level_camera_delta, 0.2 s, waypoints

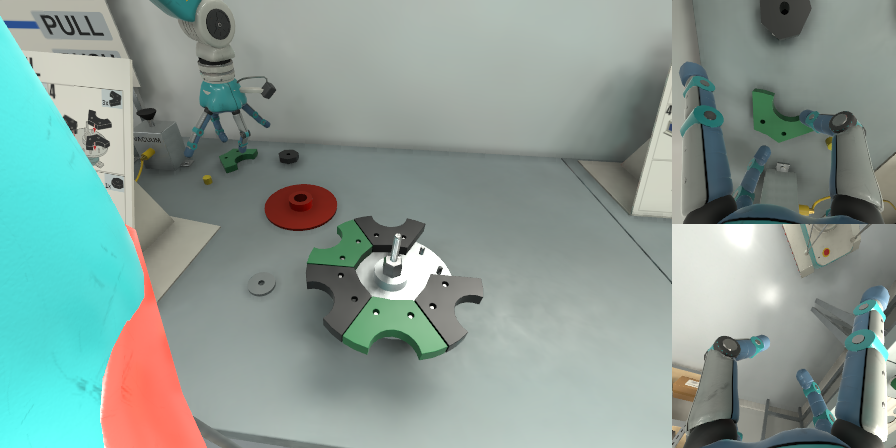R 409 196 -250, 1 100 0, 51 -1 86, 46, tips 0 -29 123, 93 0 111, 0 29 123, -96 0 109. L -219 288 585, -4 100 2, 75 5 -65, 49, tips 0 31 123, 93 0 111, 0 -31 123, -96 0 109. Base. Head 50 42. Camera 340, 0 66 75, 100 0 0

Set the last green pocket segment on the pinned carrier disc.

R500500500500500500499t500500500i503500497m500500500r500500500 L489509518501495500499t500500500i504500496r500500500 B500500500
